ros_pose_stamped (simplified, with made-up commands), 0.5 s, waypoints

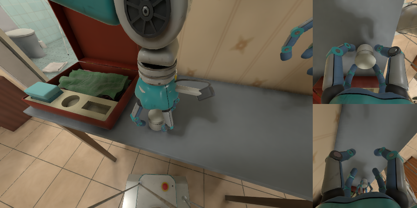R 359 -295 970, 0 1 -100, -83 55 1, 60, tips 0 -37 124, 36 0 123, 0 37 123, -37 0 123. L 304 8 839, 0 1 -100, -86 -52 0, 62, tips 0 38 124, 38 0 123, 0 -38 124, -38 0 123. Base. Head 2 50. Camera 153 3 1070, 64 2 -77, 3 -100 0
right_pose: {position: {x: 0.3588, y: -0.2949, z: 0.9699}, orientation: {x: -0.473, y: 0.881, z: 0.005, w: 0.001}}
right_gripper: {position: 0.0603}
right_thumb: {thumb_x: 0.0000, thumb_y: -0.0367, thumb_z: 0.1236}
right_index: {index_x: 0.0365, index_y: 0.0000, index_z: 0.1230}
right_middle: {middle_x: 0.0000, middle_y: 0.0369, middle_z: 0.1235}
right_ring: {ring_x: -0.0367, ring_y: 0.0000, ring_z: 0.1233}
left_pose: {position: {x: 0.3042, y: 0.0077, z: 0.8394}, orientation: {x: -0.871, y: 0.491, z: 0.003, w: 0.003}}
left_gripper: {position: 0.0620}
left_thumb: {thumb_x: 0.0000, thumb_y: 0.0376, thumb_z: 0.1236}
left_index: {index_x: 0.0377, index_y: 0.0000, index_z: 0.1234}
left_middle: {middle_x: 0.0000, middle_y: -0.0378, middle_z: 0.1236}
left_ring: {ring_x: -0.0381, ring_y: 0.0000, ring_z: 0.1231}
base: {forward: 0.0000, left: 0.0000, turn_left: 0.000}
head: {pan: 0.034, tilt: 0.874}

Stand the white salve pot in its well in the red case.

right_pose: {position: {x: 0.3589, y: -0.2949, z: 0.9699}, orientation: {x: -0.472, y: 0.881, z: 0.006, w: 0.000}}
right_gripper: {position: 0.0604}
right_thumb: {thumb_x: 0.0000, thumb_y: -0.0368, thumb_z: 0.1236}
right_index: {index_x: 0.0366, index_y: 0.0000, index_z: 0.1229}
right_middle: {middle_x: 0.0000, middle_y: 0.0371, middle_z: 0.1234}
right_ring: {ring_x: -0.0368, ring_y: 0.0000, ring_z: 0.1232}
left_pose: {position: {x: 0.3039, y: 0.0086, z: 0.8391}, orientation: {x: -0.871, y: 0.491, z: 0.002, w: 0.004}}
left_gripper: {position: 0.0439}
left_thumb: {thumb_x: 0.0000, thumb_y: 0.0274, thumb_z: 0.1236}
left_index: {index_x: 0.0288, index_y: 0.0000, index_z: 0.1234}
left_middle: {middle_x: 0.0000, middle_y: -0.0281, middle_z: 0.1236}
left_ring: {ring_x: -0.0301, ring_y: 0.0000, ring_z: 0.1232}
base: {forward: -0.0001, left: 0.0000, turn_left: 0.000}
